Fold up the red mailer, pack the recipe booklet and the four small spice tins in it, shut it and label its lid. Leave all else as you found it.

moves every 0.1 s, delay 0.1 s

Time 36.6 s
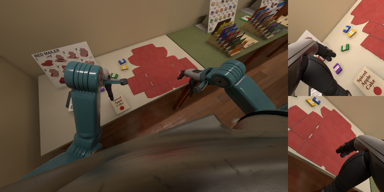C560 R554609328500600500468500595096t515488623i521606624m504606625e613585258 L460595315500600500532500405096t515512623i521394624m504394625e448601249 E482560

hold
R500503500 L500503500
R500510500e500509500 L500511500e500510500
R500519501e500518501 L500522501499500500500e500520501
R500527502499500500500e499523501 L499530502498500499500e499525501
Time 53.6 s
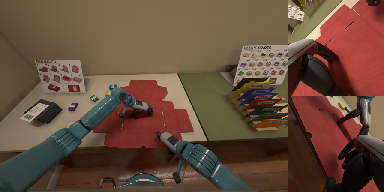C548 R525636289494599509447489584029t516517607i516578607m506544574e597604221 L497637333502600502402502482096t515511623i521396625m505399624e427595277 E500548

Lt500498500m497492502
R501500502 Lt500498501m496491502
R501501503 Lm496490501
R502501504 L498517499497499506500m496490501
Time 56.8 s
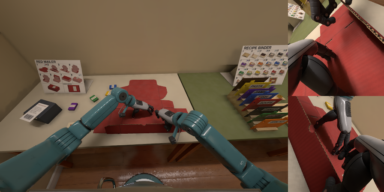C548 R524627318495599509447490584029t516517607i516578607m506544574e592604250 L497637334501600502402502481096t516511623i521396625m502390624e427595277 E500548

R501517526 Lt498494501m504517503
R501511515 Lm504518503
Rt498501499 Lm504518503
hold
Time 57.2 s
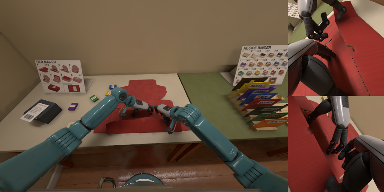C548 R524631326495600508447490584029t516517606i516578607m506544574e590604254 L497637334501600502402502480096t515510623i521396625m503391624e427595277 E500548

R500502500 Lm504519503
R500494487 Lm504520503
R500489475501500501500t497501499 Lm504521503
R501490467503500502500 Lt499494501m504521503
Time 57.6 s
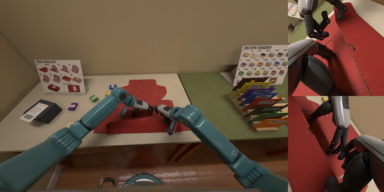C548 R524628321495599509447490584027t514518606i516578607m506544574e592604249 L498637334502600502402502480096t515511623i521396625m504392624e427595277 E500548

R501495464505500503500t500499500
R501503463506500504500t500498500 Lm504522503
R500507470505499504500t501498500
R500505484t502499500
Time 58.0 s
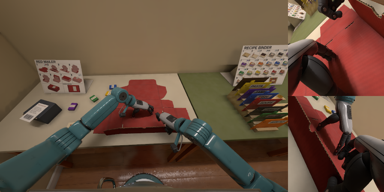C548 R524627307490598516447481583028t514518606i516578607m506544574e597604234 L498636334502600502402502480096t515510623i521396625m505394625e427595277 E500548

Rt502499500 Lm503522502
hold
Lm502521502
hold
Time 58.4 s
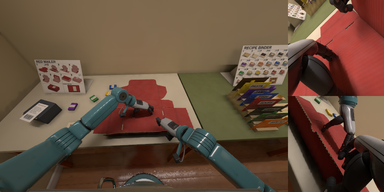C548 R524628304489598517447479582029t516517607i516578607m506544574e598604233 L498636334502600502402502481096t515510623i521396625m505395625e427595277 E500548

hold
R499500500
hold
Lt500495501m501521502
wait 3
Lt501495502
hold
hold
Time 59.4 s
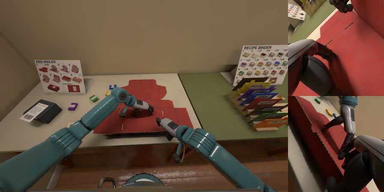C548 R524628304489598517447479582029t516517607i516578607m506544574e598604233 L498636334502600502402503481096t515510623i521396625m504396625e427595277 E500548

Lt501496501
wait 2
Lt502497500
hold
Lm501520501
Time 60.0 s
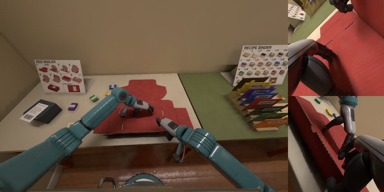C548 R524628304489598517447479582029t516517607i516578607m506544574e598604233 L498636334502600502402502481096t515509623i521396625m504396625e427595277 E500548

Lm501520502
Lt502496501
hold
hold
hold
Lm502519501
hold
Lm502519502
hold
Lm502518502
hold
hold
Lt502496501
hold
hold
hold
hold
hold
Lm501518502
hold
Lt503496501m501517502
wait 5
Lm502517503
hold
hold
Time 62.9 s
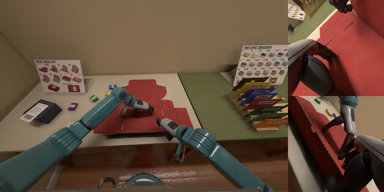C548 R524628304489598517447479582029t516517607i516578607m506544574e598604233 L498636334502600502402502482096t515509623i521396625m504396625e427595277 E500548

hold
hold
Lm501517502
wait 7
Lm501516501
hold
hold
hold
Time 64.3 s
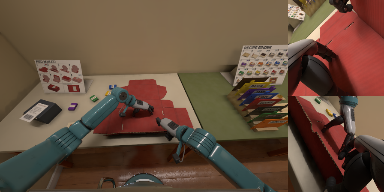C548 R524628304489598517447479582029t516517607i516578607m506544574e598604233 L498636334502600502402502481096t515509623i521396625m504396625e428595277 E500548

hold
hold
Lm502516502
hold
hold
Lm502516503
hold
hold
hold
Lm501516502
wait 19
R521503502
R541504505
R545503511500497500500
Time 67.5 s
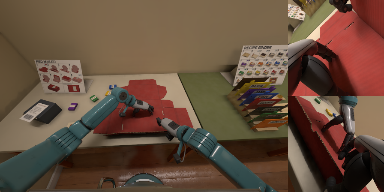C548 R530628305489598517447480582029t516517607i516578607m506544574e606599231 L498636334502600502402502482096t515508623i521396625m504395625e428595277 E500548

R535501517500493500500
R519499523500489499500
R504498525499485499500
R495499522498483499500
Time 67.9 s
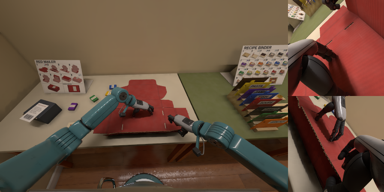C548 R541629312488598516437480575029t516517607i516578607m506544574e616588239 L498636334502600502402502482096t515509623i521396625m504396625e427595277 E500548

R491499518497482498500
R488501514497481497500
R486502511498481497500
R485502509498482497500t499500500
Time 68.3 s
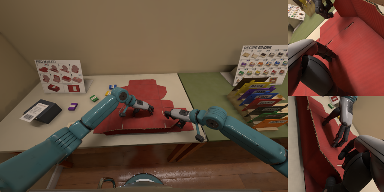C548 R538629318488599509419485557029t516516607i516578607m506544574e614585253 L498636334502600502402502482096t515509623i521396625m504396625e427595277 E500548

R484503508498482497500
R483503506498482498500
R483503504499481500500 Lm501515503
R483503503500481501500
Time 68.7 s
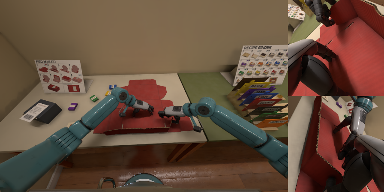C548 R531629321489599504407489534029t516516607i516578607m506544574e608586263 L498636334502600502402502482096t515508623i521396625m504396625e428595277 E500548

R482503502501482502500
R481503500501483503500
R479504497500483505500
R476504493500484508500t501500500
